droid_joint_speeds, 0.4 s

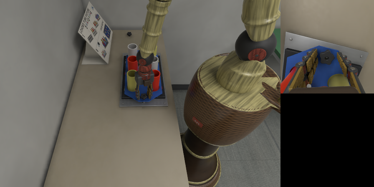R joints 51 19 50 102 4 10 -127, 290 -318 74, 1 1 -100, 95 -30 1, 54. Torso joints 417. Base. Camera 700 205 895, -38 -51 -77, -81 59 1

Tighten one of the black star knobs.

[0.01, 0.00, 0.00, 0.00, 0.01, 0.00, -0.03, 0.78, 0.000, 0.000, 0.000, 0.000]
